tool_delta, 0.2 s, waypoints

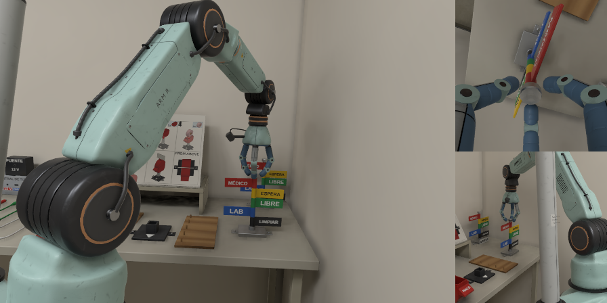R 95 205 879, 0 100 0, 20 0 98, 32, tips 0 -24 147, 21 12 146, -21 12 146. Base. Camera 407, 1 16 99, 100 -4 0

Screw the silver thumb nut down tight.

R500500500499500446501t500500500i500500500m500500500 B500500500
